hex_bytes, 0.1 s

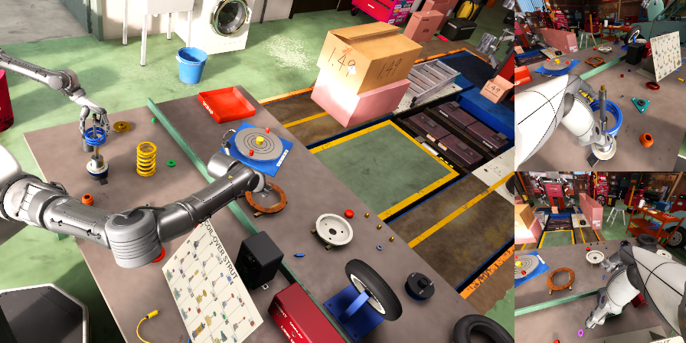R 163 933 915, -7 87 49, 100 4 6, 104, tips 9 -10 133, 25 112 135, 7 113 135, -11 113 131. L -431 1131 1277, 10 85 -52, -98 0 -18, 47, tips 11 -7 134, 17 -93 136, 7 -48 68, -12 -47 60. Base. Camera 2171, 15 68 72, 98 -21 0

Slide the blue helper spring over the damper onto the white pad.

80080080080080080000080080080080080080080080080080080080076D8008EF800800800B14800800800800800800800800800800800800800800800
